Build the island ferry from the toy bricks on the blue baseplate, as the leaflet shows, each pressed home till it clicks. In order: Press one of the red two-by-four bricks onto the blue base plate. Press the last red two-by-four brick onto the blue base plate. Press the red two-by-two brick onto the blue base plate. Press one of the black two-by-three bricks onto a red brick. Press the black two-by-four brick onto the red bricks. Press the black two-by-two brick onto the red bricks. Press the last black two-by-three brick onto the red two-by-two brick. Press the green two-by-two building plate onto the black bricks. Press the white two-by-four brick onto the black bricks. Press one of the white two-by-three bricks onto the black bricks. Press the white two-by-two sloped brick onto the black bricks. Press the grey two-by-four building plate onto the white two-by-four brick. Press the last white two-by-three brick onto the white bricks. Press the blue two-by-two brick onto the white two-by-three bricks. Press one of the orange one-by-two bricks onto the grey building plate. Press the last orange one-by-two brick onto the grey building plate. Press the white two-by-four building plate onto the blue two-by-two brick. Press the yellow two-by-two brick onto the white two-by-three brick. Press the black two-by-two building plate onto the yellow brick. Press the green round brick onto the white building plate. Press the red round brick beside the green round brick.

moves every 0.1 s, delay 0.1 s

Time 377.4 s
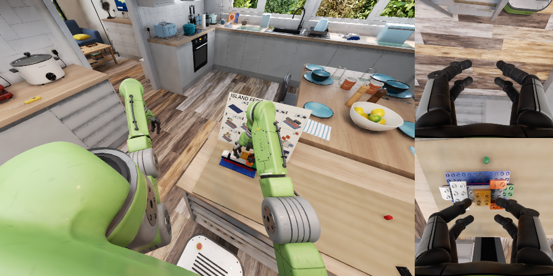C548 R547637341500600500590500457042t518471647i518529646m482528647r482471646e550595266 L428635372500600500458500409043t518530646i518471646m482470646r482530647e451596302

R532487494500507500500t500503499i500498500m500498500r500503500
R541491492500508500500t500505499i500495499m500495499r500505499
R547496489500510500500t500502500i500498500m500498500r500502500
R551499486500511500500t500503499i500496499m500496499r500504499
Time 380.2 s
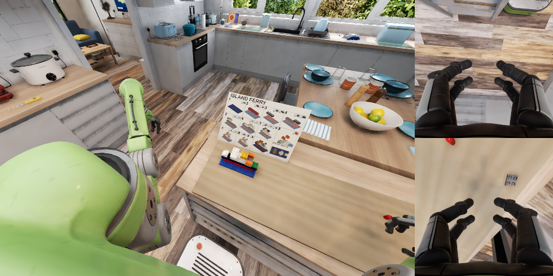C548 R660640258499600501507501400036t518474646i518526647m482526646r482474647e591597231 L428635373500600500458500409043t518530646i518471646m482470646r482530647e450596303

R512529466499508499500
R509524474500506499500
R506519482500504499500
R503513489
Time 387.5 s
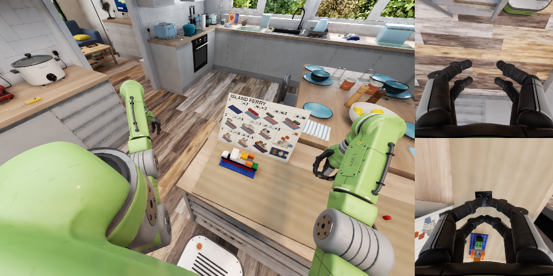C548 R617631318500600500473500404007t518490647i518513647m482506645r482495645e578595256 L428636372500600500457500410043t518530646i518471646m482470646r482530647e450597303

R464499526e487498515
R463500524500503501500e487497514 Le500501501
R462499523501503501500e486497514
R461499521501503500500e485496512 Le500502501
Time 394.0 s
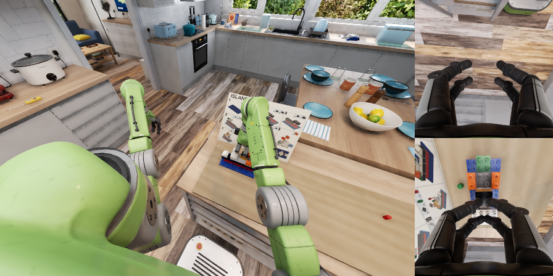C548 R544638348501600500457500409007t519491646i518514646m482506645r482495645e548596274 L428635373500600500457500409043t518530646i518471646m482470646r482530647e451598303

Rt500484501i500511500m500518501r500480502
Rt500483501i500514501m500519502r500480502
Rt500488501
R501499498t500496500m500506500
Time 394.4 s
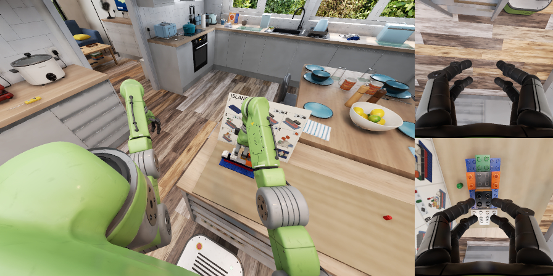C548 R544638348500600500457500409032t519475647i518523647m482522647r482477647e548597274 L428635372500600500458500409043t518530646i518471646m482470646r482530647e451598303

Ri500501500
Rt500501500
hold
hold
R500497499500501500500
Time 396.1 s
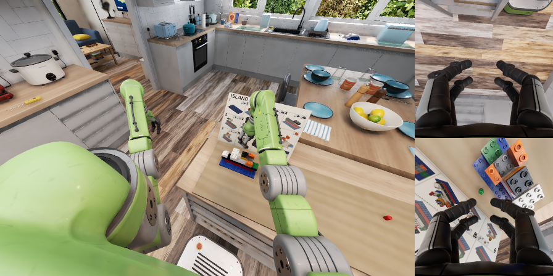C548 R556645365500600499409499459025t519480646i518520646m482520646r482480645e554597289 L428635372500600500458500409043t518530646i518471646m482470646r482530647e451598302

R504529503501506500500
R502524501i500503501m500503501
R500518499r500499500
R500511498
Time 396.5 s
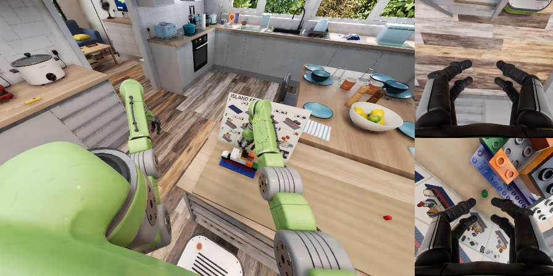C548 R557655366500600499407499464027t519479647i518521647m482521647r482479647e554601290 L428635372500600500458500409043t518530646i518471646m482470646r482530647e451598302

R500506498
R500503498501500500500
hold
hold
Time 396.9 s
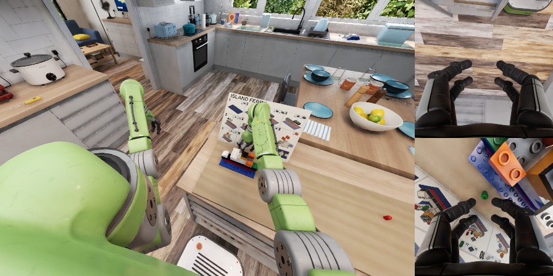C548 R557657366500600500407500464027t519479647i518522647m482522647r482479647e554602289 L428635372500600500458500409043t518530646i518471646m482470646r482530647e451598302

hold
hold
R501499498
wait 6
R500499497
R500500497
R500503496500500499500
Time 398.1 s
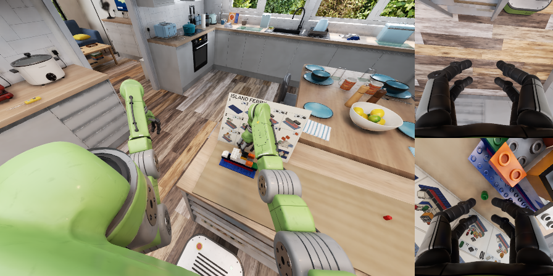C548 R557657366500600500407500464027t519479647i518522647m482522647r482479647e554603289 L428635372500600500458500409043t518530646i518471646m482470646r482530647e451598302

R499506496
R499508496
R500509497
R501509498
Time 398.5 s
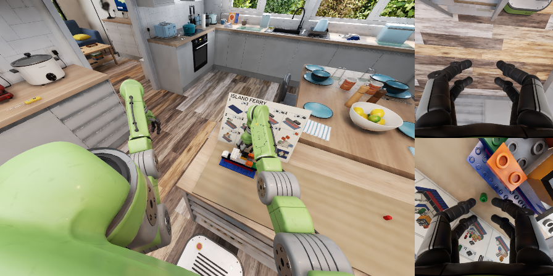C548 R557660365501600500407501464027t519479647i518522647m482522647r482479647e554605288 L428635372500600500458500409043t518530646i518471646m482470646r482530647e451598302

R501508499t500503500i500497500m500497500r500503500
R501506498t500505500i500495500m500495500r500505500
Rt500505500i500495500m500495500
R500501498t500505500i500495500m500495500r500505500
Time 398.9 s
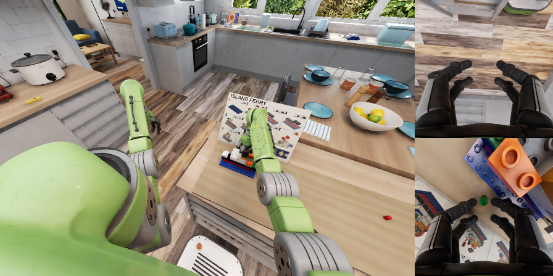C548 R557663365501600500407500464020t519482647i518518647m482518647r482482647e554606288 L428635372500600500458500409043t518530646i518471646m482470646r482530647e451598302

Rt500505500i500495500m500495500r500505500
Rt500505500i500495500m500495500r500505500
Rt500500499i500499500m500494500r500505500
Rt500500499m500494500r500505500
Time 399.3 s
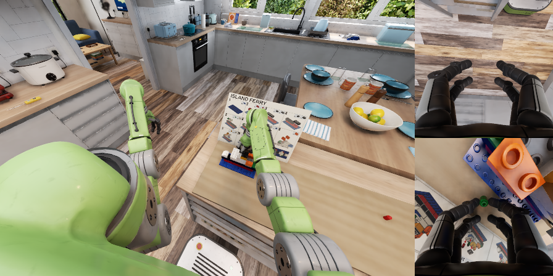C548 R557663365501600500407501464013t519486647i518515647m482513647r482487647e554606288 L428635372500600500458500409043t518530646i518471646m482470646r482530647e451598302

Rm500494500r500505500
Rm500494500r500505500
Ri500498499m500498499r500503500
Rt500510496i500483493m500486492r500514493
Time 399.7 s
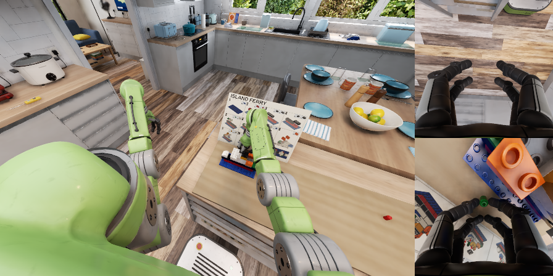C548 R557663365501600500407500464014t519485646i518515647m482507647r482492647e554606288 L428635372500600500458500409043t518530646i518471646m482470646r482530647e451598302

Rt500520490i500470484m500473482r500527483
Rt500527485i500462476m500465474r500535474
Ri500464477
Rm500466476r500534476
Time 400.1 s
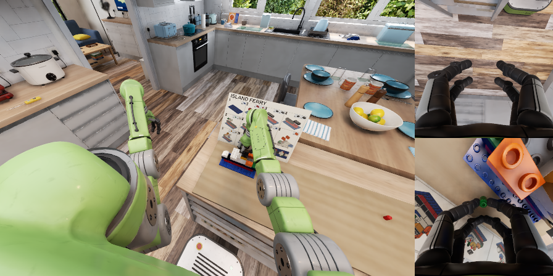C548 R557663365501600500407500464009t519487646i518512646m482504645r482495645e554606288 L428635372500600500458500409043t518530646i518471646m482470646r482530647e451598302

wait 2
R501496498
R501492498
R501485498
R500479498
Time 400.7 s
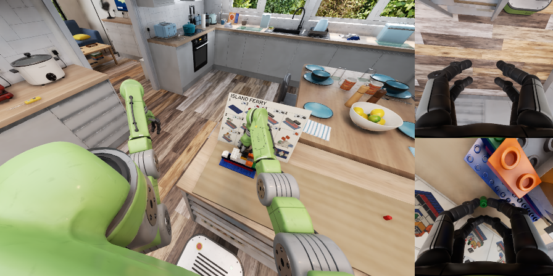C548 R557661365501600500407501464009t519487646i518512646m482504645r482495645e554605288 L428635372500600500458500409043t518530646i518471646m482470646r482530647e451598302

R500470499
R500464498
R501459498
R500459498
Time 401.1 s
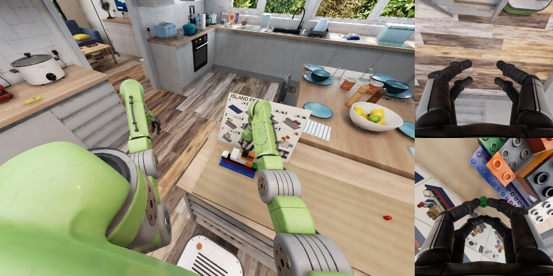C548 R557651365501600500407501464009t519487646i518512646m482504645r482495645e554601289 L428635372500600500458500409043t518530646i518471646m482470646r482530647e451598302

R497461498
R492468497
R485476495500501500500
R479482494
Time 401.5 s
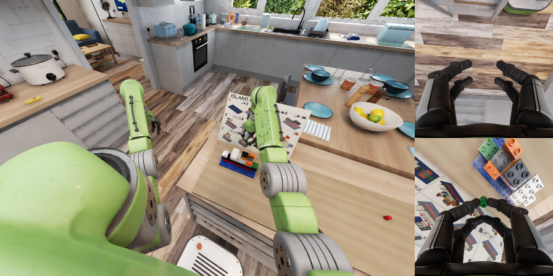C548 R555636365501600500407501464009t519487646i518512646m482504645r482495645e553593290 L428635372500600500458500409043t518530646i518471646m482470646r482530647e451598302

R474490492
R473495492499501501500
R473499492e487497497 Le500501502
R477499494
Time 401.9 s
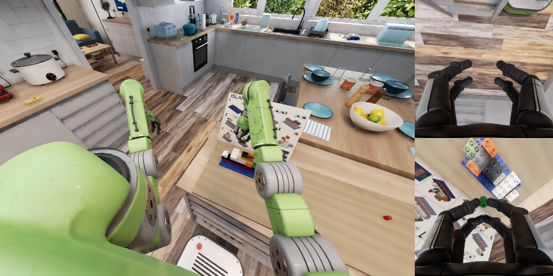C548 R544631363500600500406500466009t519487646i518512646m482504645r482495645e547591288 L428635372500600500458500409043t518530646i518471646m482470646r482530647e451598303

R483499495
R490501496
R496503497
R500506498
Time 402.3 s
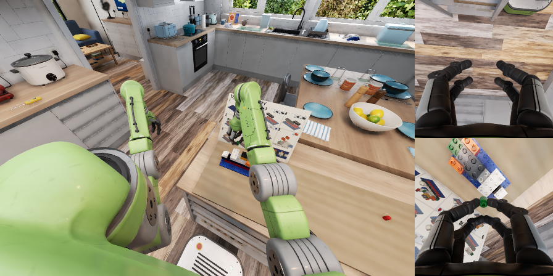C548 R538632362500600500406500466009t519487646i518512646m482504645r482495645e545592288 L428636372500600500458500409043t518530646i518471646m482470646r482530647e451599303

R501509498
R501509498
R501510498
R500510498
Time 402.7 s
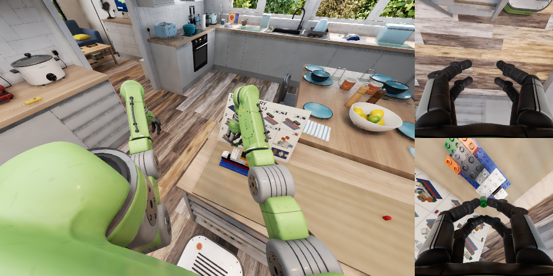C548 R537635362500600500406500466009t519487646i518512646m482504645r482495645e545594287 L428636372500600500458500409043t518530646i518471646m482470646r482530647e451599302

R501508498
R501504498501501500500
R501502498
hold
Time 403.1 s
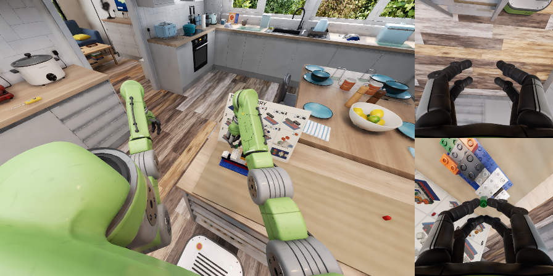C548 R538639361500600500406500467009t519487646i518512646m482504645r482495645e545597287 L428636372500600500458500409043t518530646i518471646m482470646r482530647e451599302

hold
R500499498
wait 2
R500500498
R499501498
R498501497
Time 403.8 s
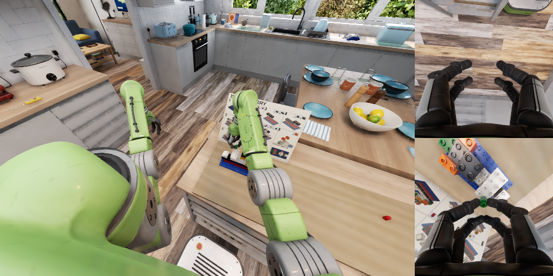C548 R537639362500600500406500467009t519487646i518512646m482504645r482495645e545597287 L428636372500600500458500409043t518530646i518471646m482470646r482530647e451599303

R498501497
R499501498
R499501498
R500501498
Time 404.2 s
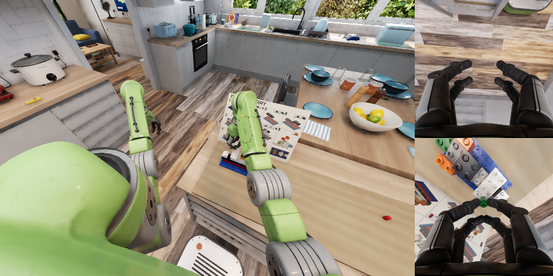C548 R537640361500600500406500467009t519487646i518512646m482504645r482495645e544598287 L428636372500600500458500409043t518530646i518471646m482470646r482530647e451599303

hold
R501501498
R500500498
hold
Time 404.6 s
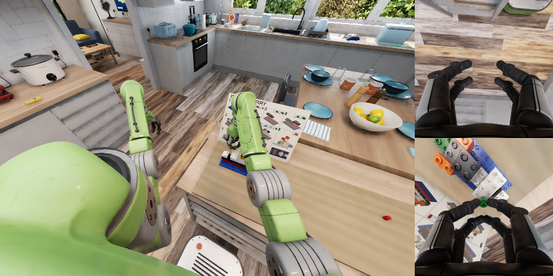C548 R536641361500600500406500467009t519487646i518512646m482504645r482495645e544599286 L428636372500600500458500409043t518530646i518471646m482470646r482530647e451599303

R501499498
hold
hold
R500500499
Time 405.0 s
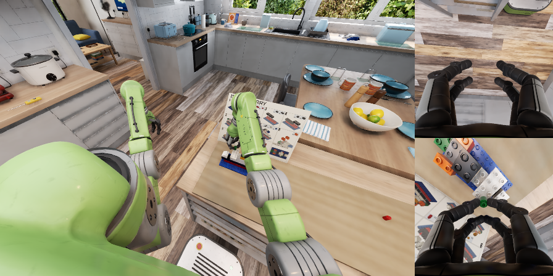C548 R537641361500600500406500467009t519487646i518512646m482504645r482495645e544599286 L428636372500600500458500409043t518530646i518471646m482470646r482530647e451599303

hold
R500501498
R501503498
R501505498
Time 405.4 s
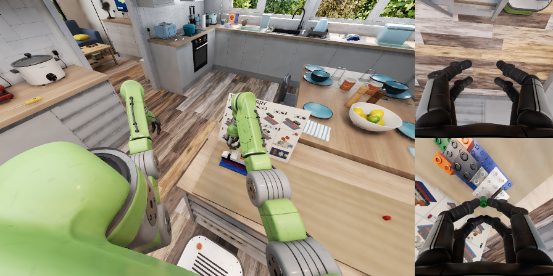C548 R536641361500600500406500467009t519488645i518512646m482504645r482495645e544599287 L428636372500600500458500409043t518530646i518471646m482470646r482530647e451599303

R501505498
R501504498
Rt500526485i500465479
hold
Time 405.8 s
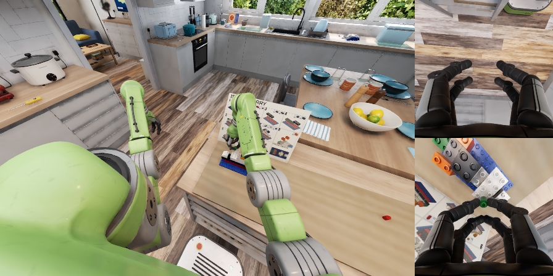C548 R537642362500600500406500467009t519488645i518512646m482504645r482495645e544599287 L428636372500600500458500409043t518530646i518471646m482470646r482530647e451599303

R500503498
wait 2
R500501498t500514494i500481492m500481490r500519490
R500500498t499500500i500499500m500499500r500501500
Rt500499500i500501500m500501500r500499500
Rt500499500i500501500m500501500r500499500
Rt500499499i500501499m500501499r500499499
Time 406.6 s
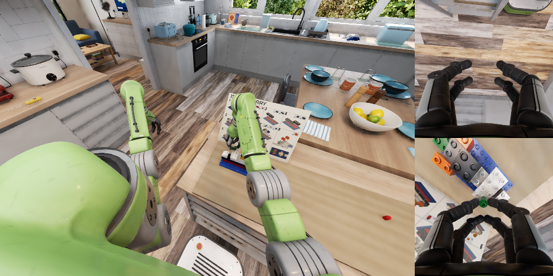C548 R537642361500600500406500467013t518485646i518514646m482506646r482493646e544599287 L428636372500600500458500409043t518530646i518471646m482470646r482530647e451599303

Rt500498499i500502499m500502499r500498499
Rt500492500i500508500m500512500r500489500
Rt500491501m500513501r500488501
Rt500495501i500504501m500511501r500490501
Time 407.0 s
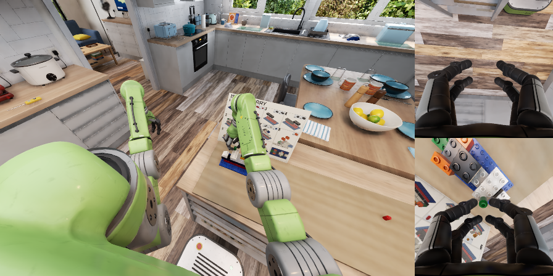C548 R536643361500600500406500467023t518480645i518519646m482513645r482487646e544599286 L428636372500600500458500409043t518530646i518471646m482470646r482530647e451599303

Rt500500501
Rr500497500
Rt500502500
R501498498t500501500
R501496498
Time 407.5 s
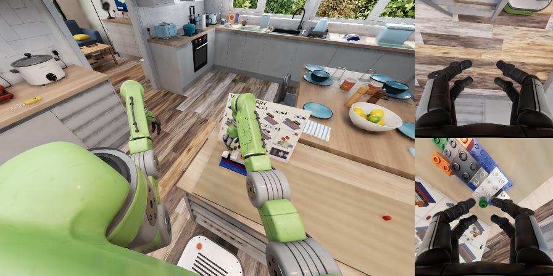C548 R536642361500600500406500467027t518478647i518521646m482521646r482479646e544599286 L428636372500600500458500409043t518530646i518471646m482470646r482530647e451599303

R501493498e500499502 Le500496500
R503488497500499500500
R507484495500498500500
R514482491500497500500
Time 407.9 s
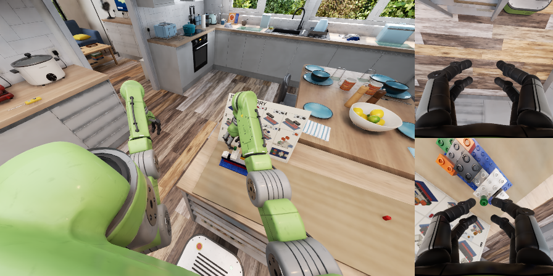C548 R537639361500600500406500466027t518479647i518521646m482521646r482478646e544599286 L428636372500600500457500410043t518530646i518471646m482470646r482530647e451598302

R520483488500495500500
R527484484500493500500
R534486481500491500500
R541491477499490500500
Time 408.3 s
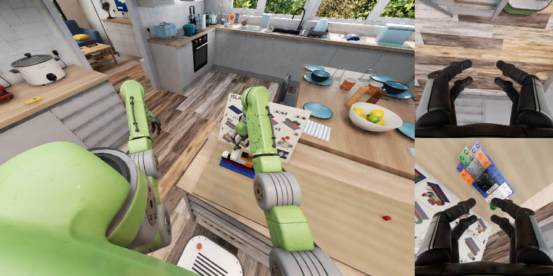C548 R546633356500600501409500459027t518479647i518521646m482521646r482478646e548596283 L428636372500600500457500409043t518530646i518471646m482470646r482530647e451598302

R545496475499489499500
R547499474499488499500
R548500474499488500500
R548500474499488500500
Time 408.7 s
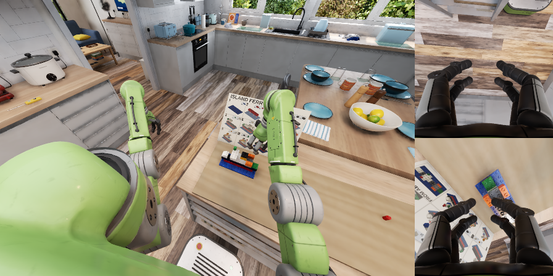C548 R564631347500600501417500445027t518479647i518521646m482521646r482478646e556595275 L428636372500600500457500409043t518530646i518471646m482470646r482530647e451598302

R548500474499488499500
R547500474499488499500
R547500473500488500500
R548500473500488500500
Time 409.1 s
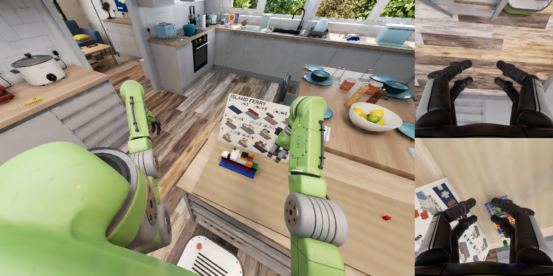C548 R586631335500600501429500430027t518479647i518521646m482521646r482478646e565594265 L428636372500600500458500409043t518530646i518471646m482470646r482530647e451598302

R548500474499488500500
R547500475499489499500
R547500475500489499500
R546500474500488500500e518501492
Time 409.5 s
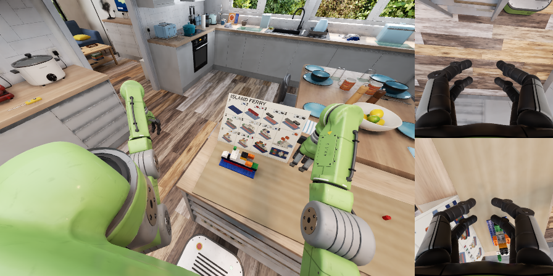C548 R605631325500600500441500419027t518479647i518521646m482521646r482478646e572592259 L428636372500600500458500409043t518530646i518471646m482470646r482530647e450598303

R547499473500488500500
R547499474500488499500
R547499474500488499500
R547500474500488499500e522498496
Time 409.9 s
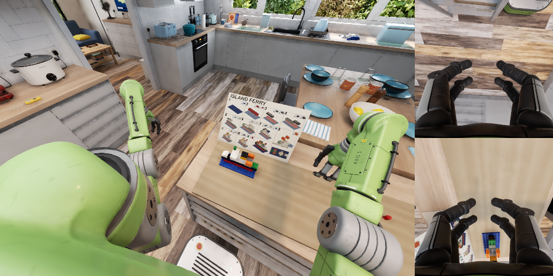C548 R622631317500600501455500411027t518479647i518521646m482521646r482478646e578592256 L428636372500600500458500409043t518530646i518471646m482470646r482530647e450597303

R547500474500489499500e523499496
R547499474500489499500e524497496
R546500474500488500500
R546502474500488500500
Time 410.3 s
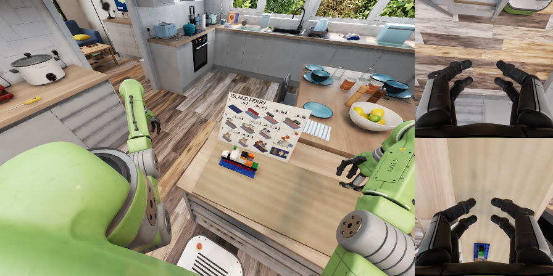C548 R641630306499600500470500405027t518479647i518521646m482521646r482478646e587590254 L428635372500600500458500409043t518530646i518471646m482470646r482530647e450597303

R546505475500488499500e527501496 Le500499501
R546510475500489499500
R546516474500489499500
R546523474501488499500
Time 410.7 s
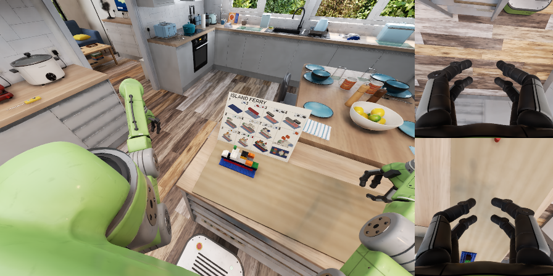C548 R660633296499600499486499401027t518479647i518521646m482521646r482478646e598588252 L428635372500600500457500409043t518530646i518471646m482470646r482530647e450596303

R545528475501488499500
R542532477501490499500
R537533480501491498500
R529530484501493498500
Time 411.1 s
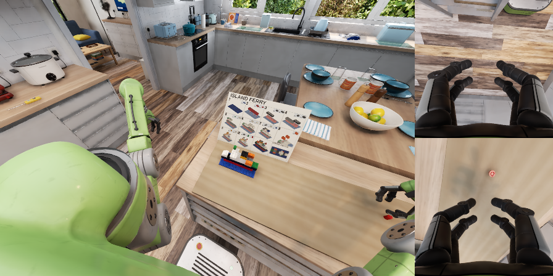C548 R678645287498600500502500400027t518479647i518521646m482521646r482478646e610590250 L428634372500600500457500409043t518530646i518471646m482470646r482530647e450596303

R522525488500494498500
R514518492500496498500
R508513495
R503507498501499499500
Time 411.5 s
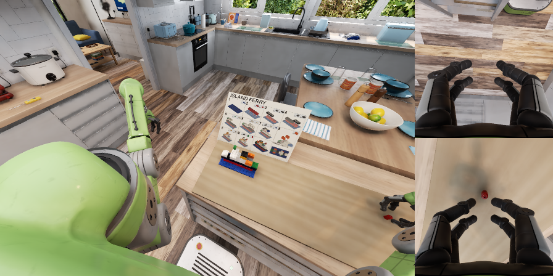C548 R687655282499600500510500401027t518479647i518521646m482521646r482478646e617592248 L428634372500600500458500409043t518530646i518471646m482470646r482530647e450596303

R501503499
hold
hold
hold
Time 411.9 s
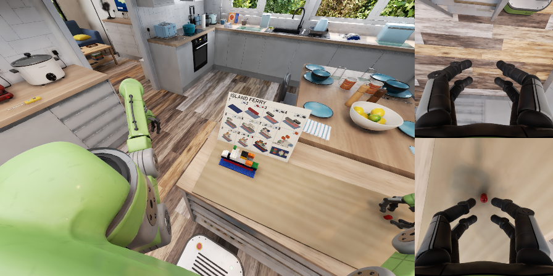C548 R687656282500600500511500401027t518479647i518521646m482521646r482478646e618592248 L428634372500600500458500409043t518530646i518471646m482470646r482530647e450596303

hold
hold
R498499500
R497499500
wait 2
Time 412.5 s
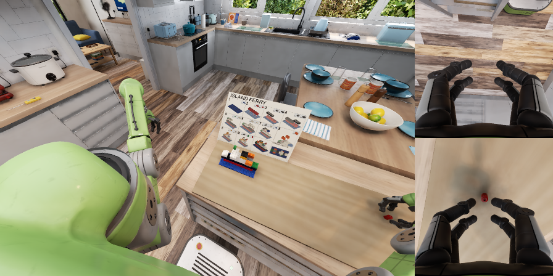C548 R687656282500600500511500401027t518479647i518521646m482521646r482478646e617592248 L428634372500600500458500409043t518530646i518471646m482470646r482530647e450596303

R499499499
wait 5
R499501499
R498504498
R498507498
R498508498
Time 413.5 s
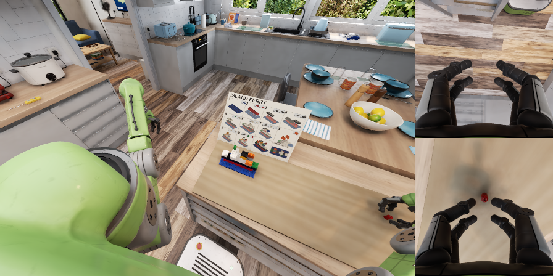C548 R687657282500600500511500401027t518479647i518521646m482521646r482478646e617593248 L428634372500600500458500409043t518530646i518471646m482470646r482530647e450596303

R498509498
R499509498t500503500i500498500m500498500r500502500
R499507499t500505500i500496500m500496500r500504500
R500505499t500505500i500496500r500504500
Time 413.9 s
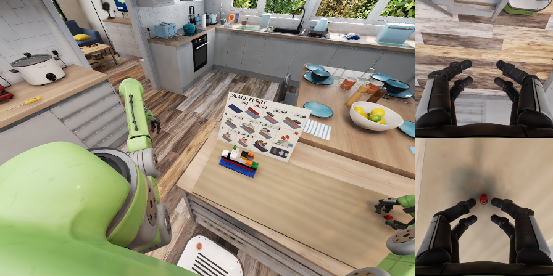C548 R686661282500600500510500401024t518480647i518520646m482520646r482479646e617595248 L428634372500600500458500409043t518530646i518471646m482470646r482530647e450596303

Rt500505500i500495500m500496500r500504500
R499500499t500505500i500495500m500496500r500504500
Rt500505500i500495500m500496500r500504500
Rt500501500i500500501m500496500r500504500
